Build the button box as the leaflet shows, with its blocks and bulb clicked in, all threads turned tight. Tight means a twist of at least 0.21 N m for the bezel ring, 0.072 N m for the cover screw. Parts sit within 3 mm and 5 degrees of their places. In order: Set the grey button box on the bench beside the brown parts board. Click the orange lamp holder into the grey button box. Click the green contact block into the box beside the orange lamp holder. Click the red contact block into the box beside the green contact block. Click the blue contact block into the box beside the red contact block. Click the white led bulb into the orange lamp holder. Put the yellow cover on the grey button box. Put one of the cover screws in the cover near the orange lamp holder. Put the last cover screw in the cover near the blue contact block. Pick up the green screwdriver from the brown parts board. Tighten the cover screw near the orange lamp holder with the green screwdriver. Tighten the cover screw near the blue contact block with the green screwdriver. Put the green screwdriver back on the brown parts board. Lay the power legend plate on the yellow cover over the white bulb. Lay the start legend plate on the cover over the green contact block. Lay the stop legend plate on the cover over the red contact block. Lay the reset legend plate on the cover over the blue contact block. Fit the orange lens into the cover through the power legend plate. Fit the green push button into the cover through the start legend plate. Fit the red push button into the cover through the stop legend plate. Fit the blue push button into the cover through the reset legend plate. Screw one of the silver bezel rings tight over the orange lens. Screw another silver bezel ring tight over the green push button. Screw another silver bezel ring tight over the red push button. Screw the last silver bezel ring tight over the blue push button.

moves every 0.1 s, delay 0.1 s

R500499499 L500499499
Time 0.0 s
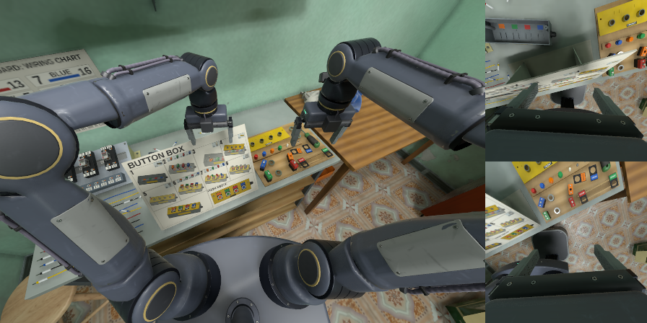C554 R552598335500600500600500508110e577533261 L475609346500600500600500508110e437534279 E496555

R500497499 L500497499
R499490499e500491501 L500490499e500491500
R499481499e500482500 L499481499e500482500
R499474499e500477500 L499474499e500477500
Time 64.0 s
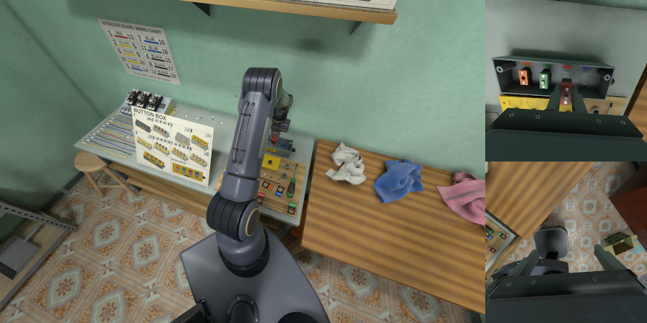C555 R617598229500600500550500414110e561533174 L542673406500600500594500466019e512566353 E560555

L499522497
L499524498
L499521499
L499515500
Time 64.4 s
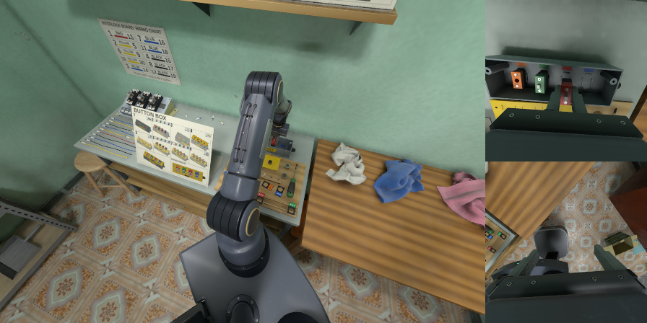C555 R617598229500600500550500414110e561533174 L542682405500600500594500466019e514570355 E560555

L499509500
L500504499
L500502498
L500501499
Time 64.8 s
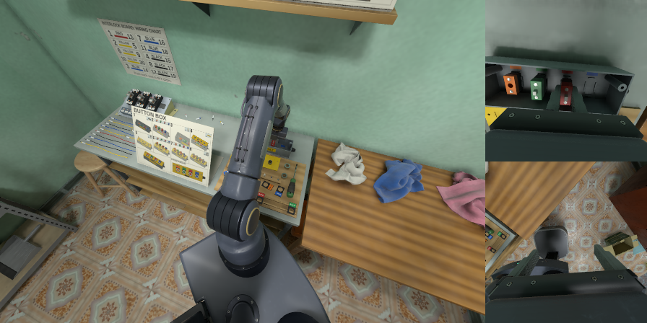C555 R617598229500600500550500414110e561533174 L542686406500600500594500466019e514573356 E560555

L499502499
L499503499
L499503499
hold
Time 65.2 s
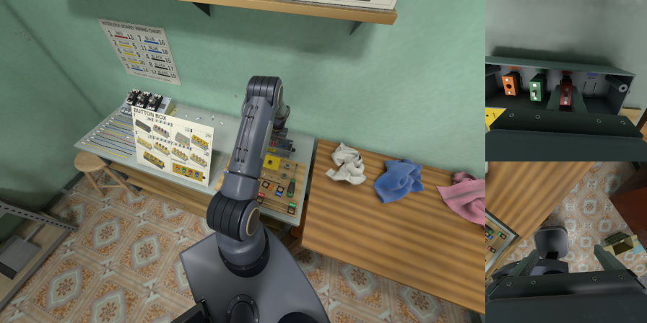C555 R617598229500600500550500414110e561533174 L542687406500600500594500466019e514573357 E560555

hold
L500502499
L500501500
hold
L499500500
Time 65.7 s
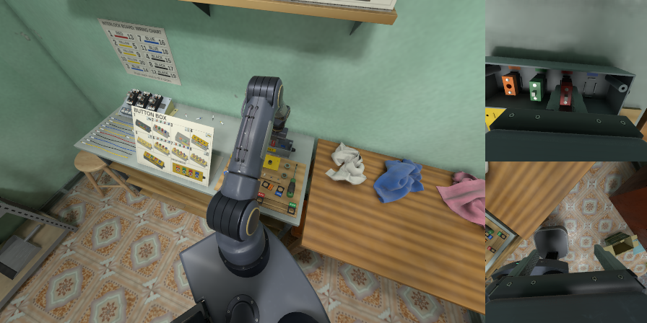C555 R617598229500600500550500414110e562533174 L542687406500600500594500466019e515574357 E560555

L498500500
L497500499
hold
L499499497
hold
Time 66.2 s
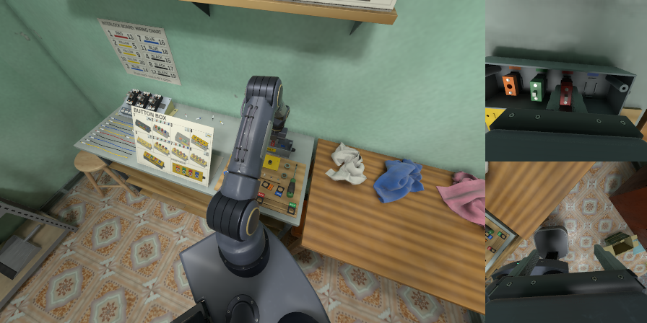C555 R617598229500600500550500414110e561533174 L541687406500600500594500466019e514573357 E560555

L500500498
L501500499
L502500500
hold
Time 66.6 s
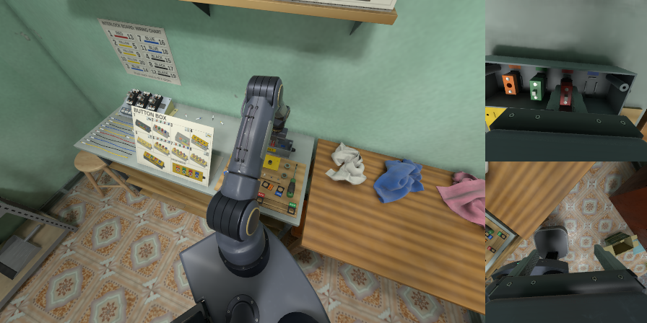C555 R617598229500600500550500414110e561533174 L541687405500600500594500466019e515573357 E560555

L501500501
L500500501
L499500500
L499500499
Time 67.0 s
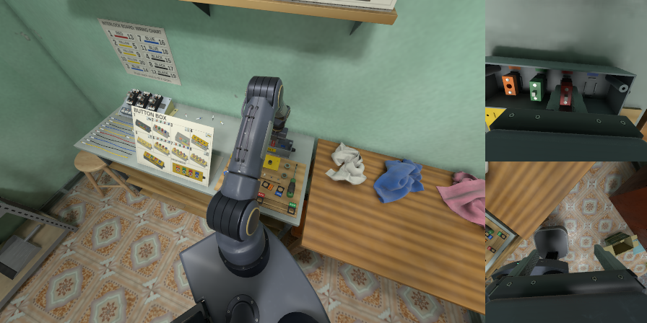C555 R617598229500600500550500414110e562533174 L542687406500600499594500466019e515574357 E560555

hold
hold
L499497499
L499496499
L500496499
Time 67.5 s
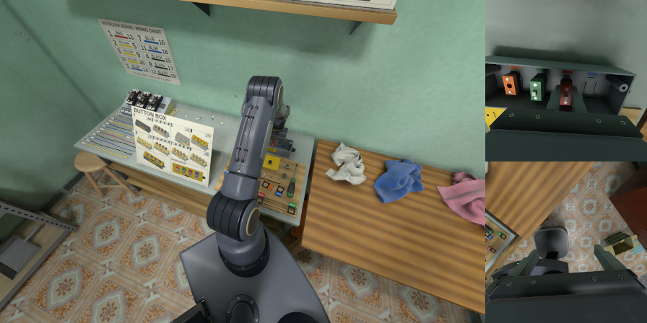C555 R617598229500600500550500414110e561533174 L541687406500600500594500466019e514573357 E560555

L500498499
L500500499
L499502499
L499503499
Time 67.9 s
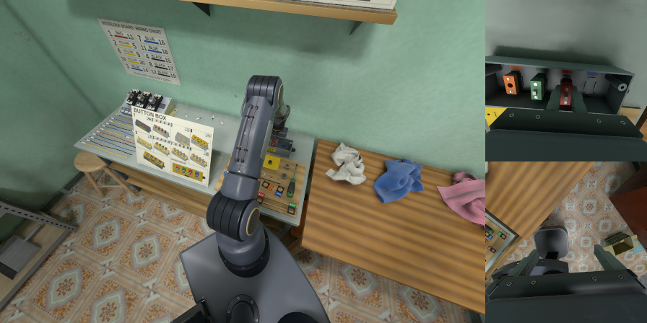C555 R617598229500600500550500414110e561533174 L542687405500600500594500466019e514573356 E560555

L500503499
L500502500
hold
hold
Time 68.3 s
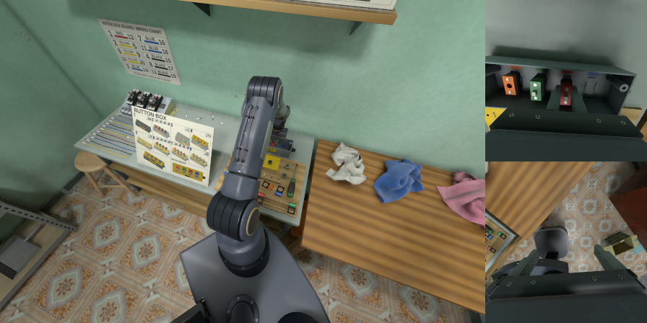C555 R617598229500600500550500414110e562533174 L542687406500600499594500466019e515574357 E560555

hold
L501501501
L501500502
L500500502
L498500500
hold
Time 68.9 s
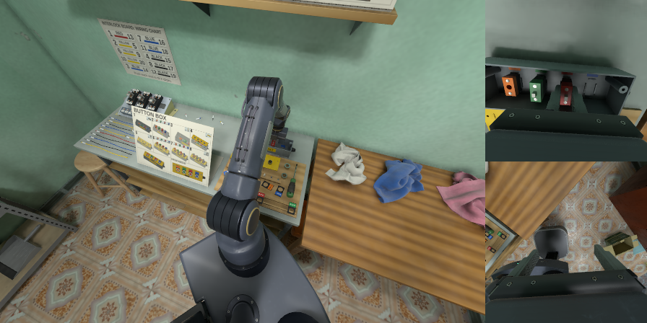C555 R617598229500600500550500414110e562533174 L542687406500600499594500466019e515574357 E560555

L498499498
L499499497
L499500497500500500500
L501500497
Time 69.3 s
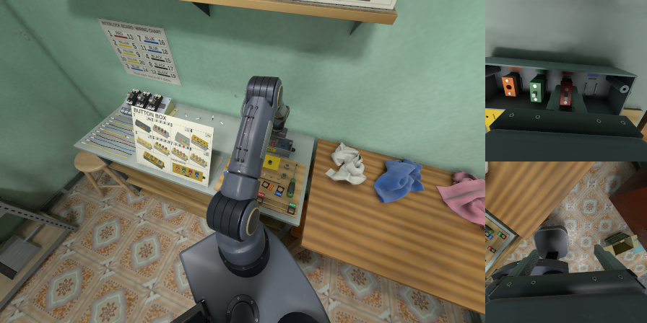C555 R617598229500600500550500414110e561533174 L541688406500600500594500466019e514574357 E560555

L501501498
L502501499
hold
L501501501
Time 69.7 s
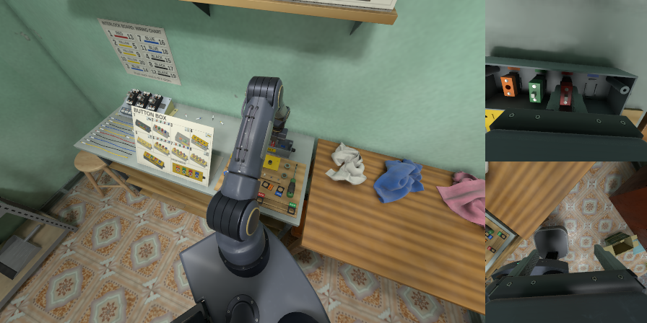C555 R617598229500600500550500414110e561533174 L542688406500600500594500466019e515574357 E560555

hold
L500500500
L499500499
hold
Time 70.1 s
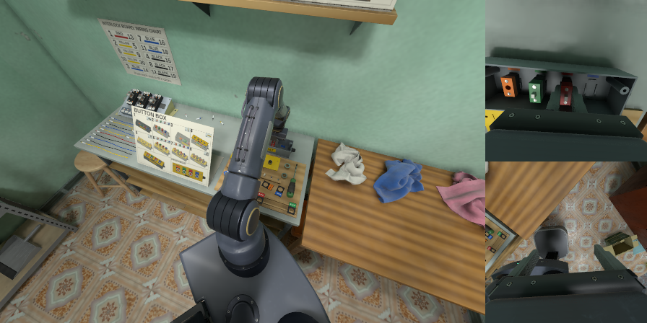C555 R617598229500600500550500414110e562533174 L542688406500600499594500466019e515574357 E560555

hold
hold
L500503499
L500506499
L500509499
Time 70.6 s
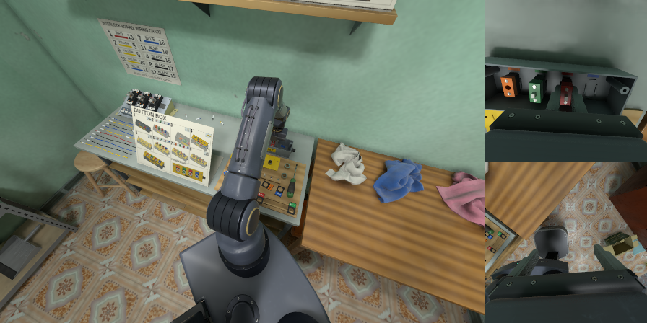C555 R617598229500600500550500414110e562533174 L542688406500600500594500466019e515574357 E560555

L500512499
L500514499
L499517499
L500518499
